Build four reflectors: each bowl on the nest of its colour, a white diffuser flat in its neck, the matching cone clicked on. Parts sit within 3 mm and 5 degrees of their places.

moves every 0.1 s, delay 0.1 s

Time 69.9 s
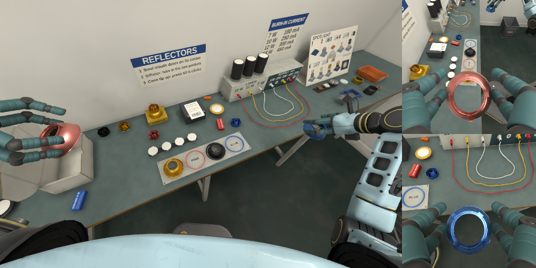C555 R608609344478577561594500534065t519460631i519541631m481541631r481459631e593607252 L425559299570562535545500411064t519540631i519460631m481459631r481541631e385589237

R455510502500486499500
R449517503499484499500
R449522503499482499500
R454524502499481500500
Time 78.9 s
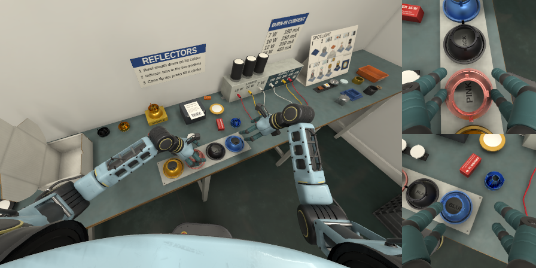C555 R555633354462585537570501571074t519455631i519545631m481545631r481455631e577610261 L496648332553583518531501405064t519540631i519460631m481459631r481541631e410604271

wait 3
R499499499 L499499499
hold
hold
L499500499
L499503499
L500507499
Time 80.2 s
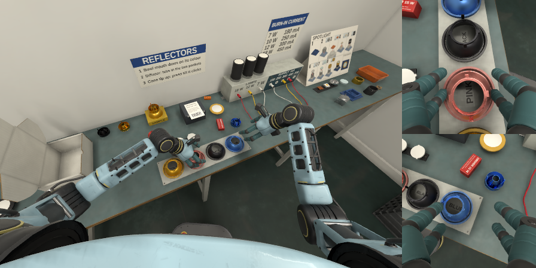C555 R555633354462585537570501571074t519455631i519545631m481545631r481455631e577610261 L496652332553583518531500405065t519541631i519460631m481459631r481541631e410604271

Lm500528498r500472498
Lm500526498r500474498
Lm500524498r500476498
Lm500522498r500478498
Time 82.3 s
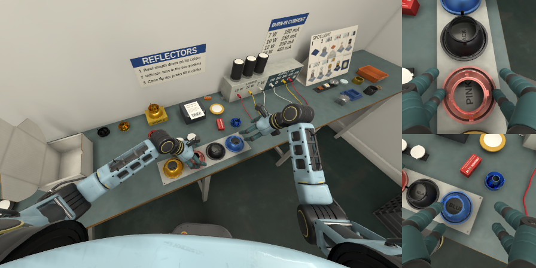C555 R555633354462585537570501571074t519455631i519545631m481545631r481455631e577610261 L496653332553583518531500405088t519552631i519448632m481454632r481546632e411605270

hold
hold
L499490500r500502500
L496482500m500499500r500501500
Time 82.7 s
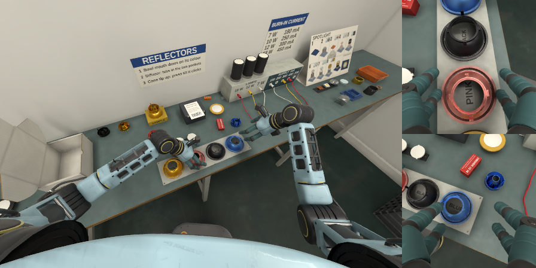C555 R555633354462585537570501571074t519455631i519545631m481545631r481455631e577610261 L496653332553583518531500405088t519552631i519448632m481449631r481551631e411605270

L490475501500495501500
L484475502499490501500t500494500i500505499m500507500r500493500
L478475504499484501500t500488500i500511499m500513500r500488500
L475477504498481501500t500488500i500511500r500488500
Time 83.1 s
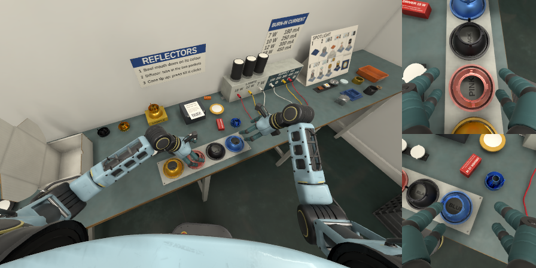C555 R555633354462585537570501571074t519455631i519545631m481545631r481455631e577610261 L491644333550584522540500408078t519547631i519453631m481453631r481547631e407603270

L468481505498479502500t500494500i500505500m500505500r500495500
L463486507498478502500t500496500i500507500m500507500r500493500
L461492507498477502500t500496500i500505500m500504500r500495500
L462497506498477502500t500499500i500501500m500501500r500499500
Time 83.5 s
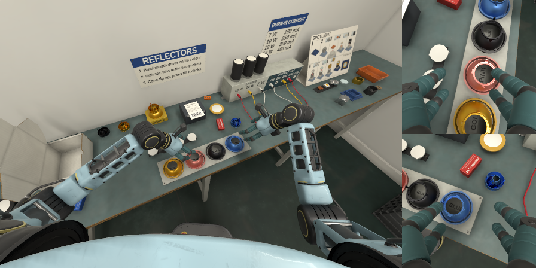C555 R555633354462585537570501571074t519455631i519545631m481545631r481455631e577610261 L481639336543585531559499420063t519539631i519460631m481461631r481539631e403601267

L465501505498478502500t500495500i500507500m500507500r500493500e487494489
L467503505498478501500t500499500i500501500m500501500r500499500
L468504505498478502500t500495499i500508499m500507499r500492499
L468506505498478502500t500501500i500499500m500498500r500501500
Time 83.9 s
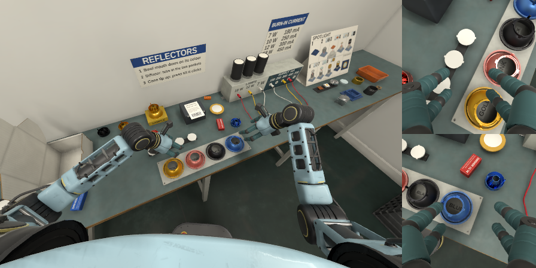C555 R555633354462585537570501571074t519455631i519545631m481545631r481455631e578610261 L467640338531587539581498441055t519535631i519465631m481465631r481535631e397599262

L467507505498478502500m500498500r500502500
L466508505498478502500
L465509505498477502500
L464509505498478502500
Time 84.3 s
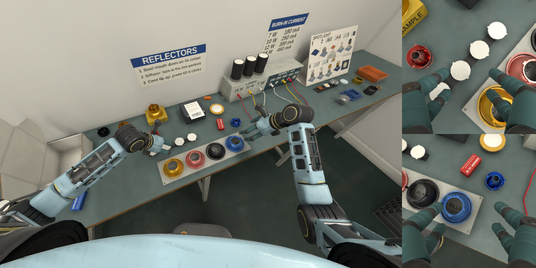C555 R555633354462585537570501571074t519455631i519545631m481545631r481455631e578610261 L457642340520588543592498461057t519536631i519464631m481464631r481536631e396599259

L466509505498479502500
L469509505498481502500
L476507504499485502500
L483505503500489501500
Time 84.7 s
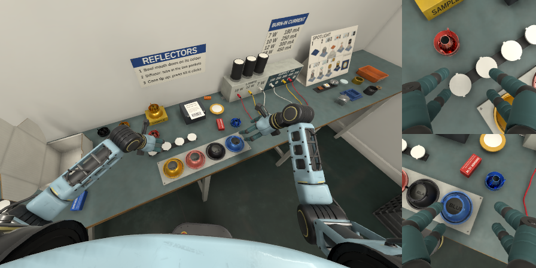C555 R555633354462585537570501571074t519455631i519545631m481545631r481455631e578610261 L445645342507590544599499485057t519537631i519464631m481464631r481536631e396599256

L491502501500494501500
hold
hold
hold
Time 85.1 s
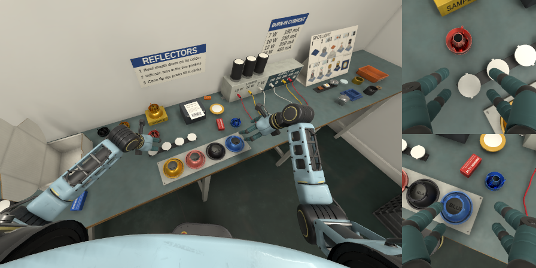C555 R555633354462585537570501571074t519455631i519545631m481545631r481455631e578610261 L441646343503590544600500492057t519537631i519464631m481464631r481536631e396600256

L500500500500503500500
L501501500500507500500
L501502502500512500500e493492504
L502503502500515500500
L502504503500517500500
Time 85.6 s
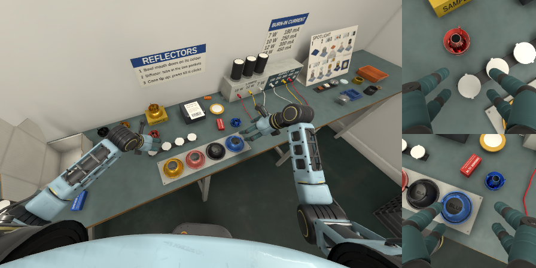C555 R555633354462585537570501571074t519455631i519545631m481545631r481455631e578610261 L442647343506590543599500485057t519537631i519464631m481464631r481536631e395599256

L502506502500516500500
L502510502500512500500
L502514501500508500500
L502517500
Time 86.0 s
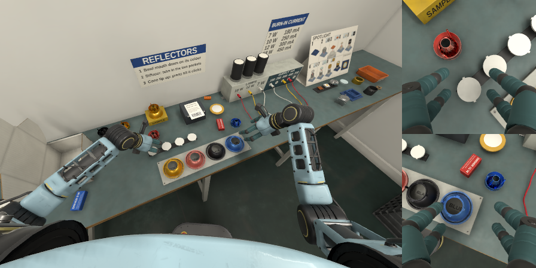C555 R555633354462585537570501571074t519455631i519545631m481545631r481455631e578610261 L442650345514590541594500466057t519537631i519463631m481464631r481536631e393596258

L501516499
L500511499
L500505499
hold
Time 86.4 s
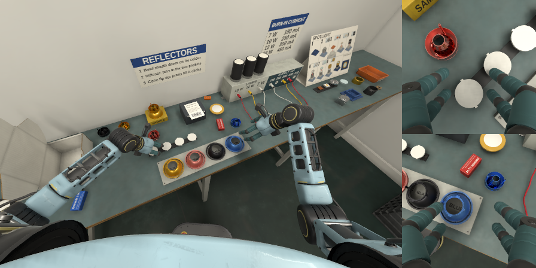C555 R555633354462585537570501571074t519455631i519545631m481545631r481455631e578610261 L443655345515590541593500464057t519537631i519463631m481464631r481536631e394598257

Lt500495500i500505500m500505500r500495500
hold
Lt500495500i500505500m500505500r500495500
Lt500495500i500505500m500505500r500495500
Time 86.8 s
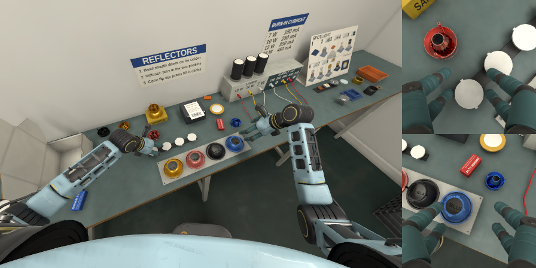C555 R555633354462585537570501571074t519455631i519545631m481545631r481455631e578610261 L443655345515590541593500464048t519532631i519468631m481468631r481532631e395598257

Li500505499m500505499r500495499
Li500503500m500503500r500497500
Lt500497499i500504499m500505499r500495499
Lt500499500i500500501m500501500r500499500
Lt500501500m500502500r500498500
Lt500501500i500499500
Lt500501500
hold
L500498499m500503500r500497500
L501490498
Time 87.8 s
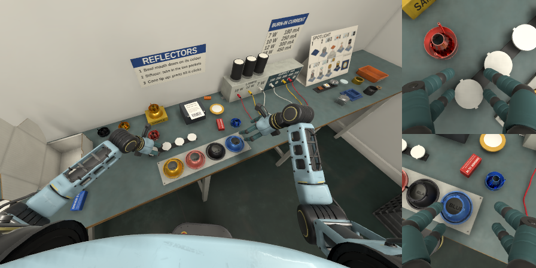C555 R555633354462585537570501571074t519455631i519545631m481545631r481455631e578610261 L443655345515590541593500464041t519529631i519472631m481470631r481530631e395598257

L503479496
L508465488500497500500m500503500r500497500
L515457479500495500500r500496500
L524460467500492500500m500504500e496498494
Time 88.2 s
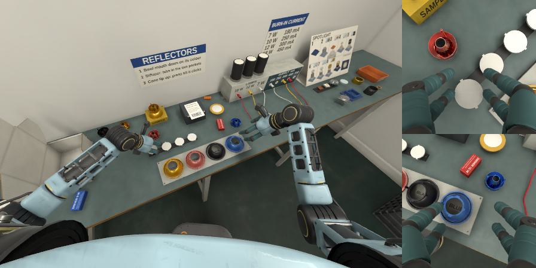C555 R555633354462585537570501571074t519455631i519545631m481545631r481455631e578610261 L445645342514590541594500467041t519529631i519472631m481470631r481530631e393596256

L532470457500491500500e501504492
L537487450500489500500
L539501447500489500500r500496499
L538512449499490500500
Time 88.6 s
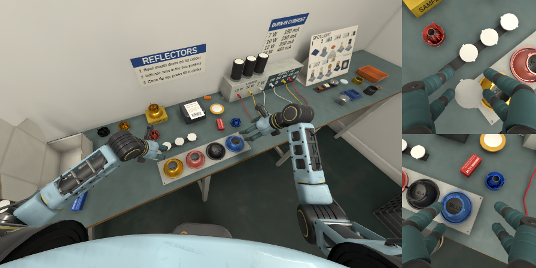C555 R555632354462585537570501571074t519455631i519545631m481545631r481455631e578610261 L456638326509590543598501478041t519529631i519471631m481470632r481529632e394599252

L535516454499491500500m500505499
L527514464499493500500r500495499
L519510474500495500500
L510506485
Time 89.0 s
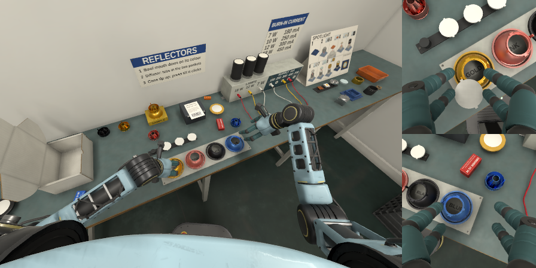C555 R555632354462585537570501571074t519455631i519545631m481545631r481455631e577610262 L466643313505590543599501487041t519529631i519471631m481471632r481529631e401605246

hold
hold
Lm500505498
Lr500495498
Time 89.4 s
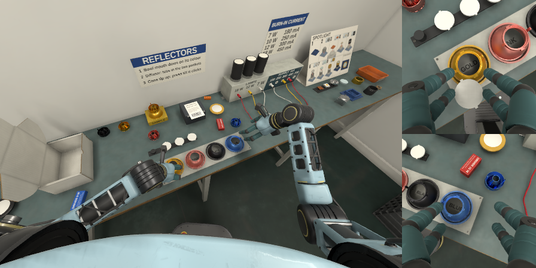C555 R555632354462585537570501571074t519455631i519545631m481545631r481455631e577610262 L467644312505590543599501488041t519529631i519471631m481471632r481529631e402605246

Lm500506498r500494498
L500499503503500499500
L501499508506500499500
L502499516512500498500m500506499r500494499e496497501
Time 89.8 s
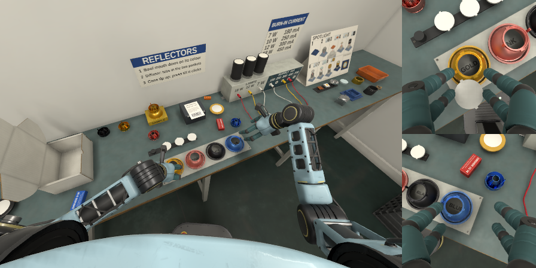C555 R555632354462585537570501571074t519455631i519545631m481545631r481455631e577610262 L467644313505589546599500488041t519529631i519471631m481471631r481529631e402605245

L502499521516500498500
L502500523518501498500
L502502520518501498500
L501504513517500498500
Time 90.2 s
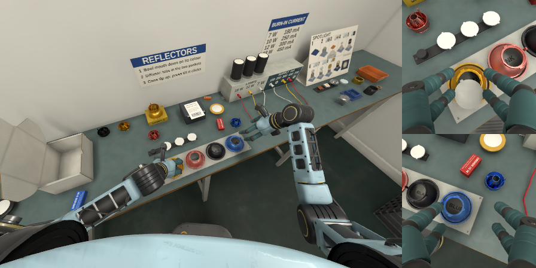C555 R555632354462585537570501571074t519455631i519545631m481545631r481455631e577610262 L468644321507579561599501488041t519529631i519471631m481471631r481529631e400604245

L501506506514500498500
L501506500509500498500m500506499
L500505498m500507500r500493500
L500504498
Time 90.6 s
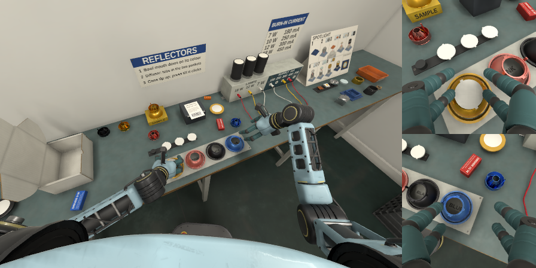C555 R555632354462585537570501571074t519455631i519545631m481545631r481455631e577610262 L468646323509570571599500488041t519529631i519471631m481471631r481529631e400604241

L499503498t500506500i500494500m500500501r500499500
Lm500499500r500501500
Lm500498499
Lm500498499r500502499
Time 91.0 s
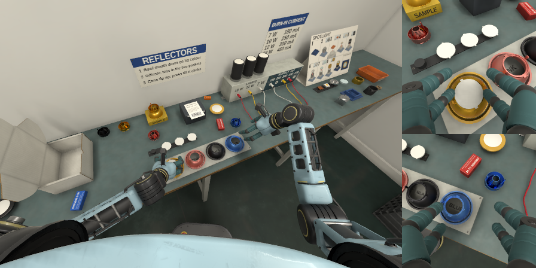C555 R555632354462585537570501571074t519455631i519545631m481545631r481455631e577610262 L468647322509570571599500488050t519534631i519467631m481470632r481530631e400604241

Lm500498499
Lm500497500r500503500
Lr500503500
hold
Lr500502500
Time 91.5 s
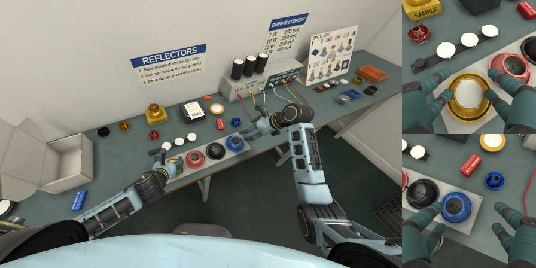C555 R555632354462585537570501571074t519455631i519545631m481545631r481455631e577610262 L468647322509570571599500488052t519534631i519466631m481466631r481534631e400604241

Lm500499500
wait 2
L499491502
L498484506500501501500
L493483517496504502500
L489489528491508503500t500502500i500498500m500498500r500502500e491491533
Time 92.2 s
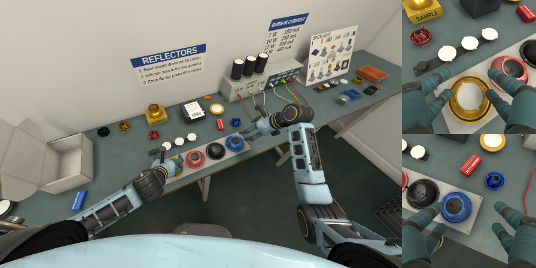C555 R555632354462585537570501571074t519455631i519545631m481545631r481455631e577610262 L468644324509570571599500487052t519534631i519466631m481466631r481534631e400604241

L484495540486511503500e490488544
L482500546483512504500m500498500e493487549
L481504548483512503500
L482508546485511503500
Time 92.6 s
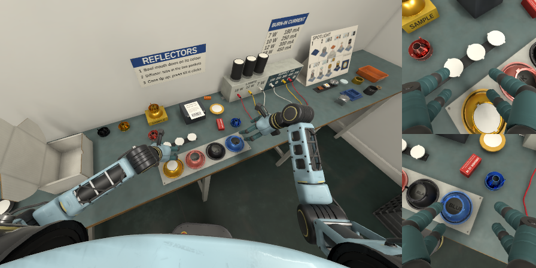C555 R555633354462585537570501571074t519455631i519545631m481545631r481455631e578610261 L463643337513581557597502475056t519536631i519464631m481464631r481536631e397601254

L486508536489509502500
L490508525492506501500
L495504512
L498502504498501500500
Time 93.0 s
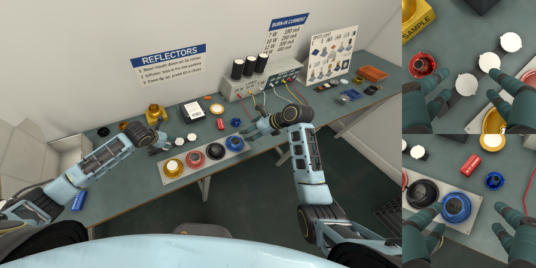C555 R555633354462585537570501571074t519455631i519545631m481545631r481455631e578610261 L458646349517589543594500465056t519536631i519464631m481464631r481536631e399598267

hold
hold
L501505501500500501500
L502511503
L502517505
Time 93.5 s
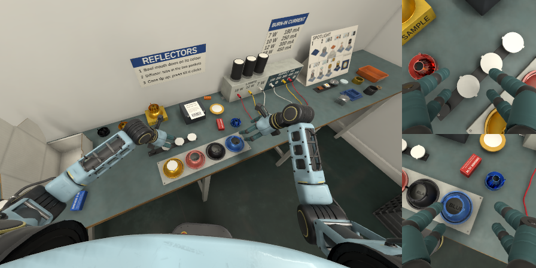C555 R555632354462585537570501571074t519455631i519545631m481545631r481455631e578610261 L458647350517589543594500465056t519536631i519464631m481464631r481536631e399598267

L501518504
L501517502
L500514500
hold
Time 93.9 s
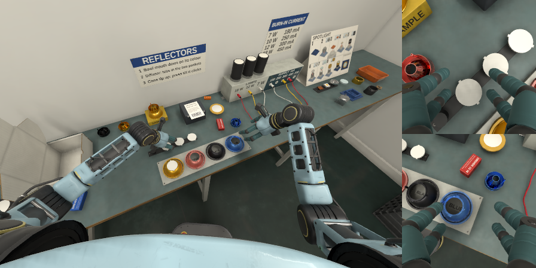C555 R555632354462585537570501571074t519455631i519545631m481545631r481455631e577610261 L458653351516589543594500465056t519536631i519464631m481464631r481536631e402600268

L500504499
hold
Lt500495500i500505500m500505500r500495500
L500499499
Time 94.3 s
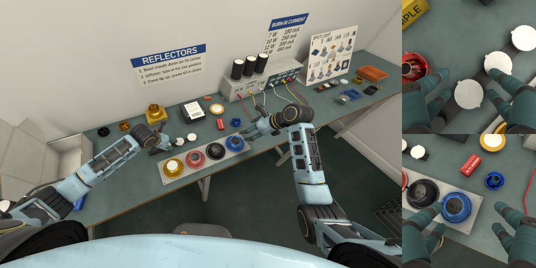C555 R555632354462585537570501571074t519455631i519545631m481545631r481455631e578610261 L458655351516589543594500465056t519536631i519464631m481464631r481536631e403601267

Lt500495500m500505500r500495500
Lt500496500i500504500m500505500r500495500
Lt500497500i500505500m500505500r500495500
Li500503500m500503500r500498500
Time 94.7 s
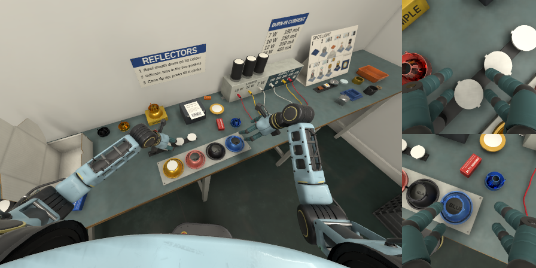C555 R555632354462585537570501571074t519455631i519545631m481545631r481455631e578610261 L458655351516589543594500465044t519530631i519469631m481469631r481530631e402601267

Lt500498499i500504499m500505499r500496499
Lr500495499
Lt500500501i500499500m500502500r500498500
Lt500501501
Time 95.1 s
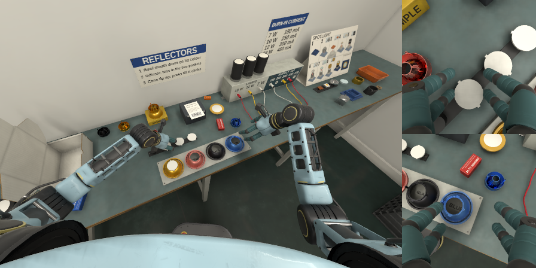C555 R555632354462585537570501571074t519455631i519545631m481545631r481455631e578610261 L458655351516589543594500465040t519529631i519472630m481470631r481530631e402601267

Li500498501
hold
L500498499m500503500r500497500
L500490499
L502480498
L511470489r500497500
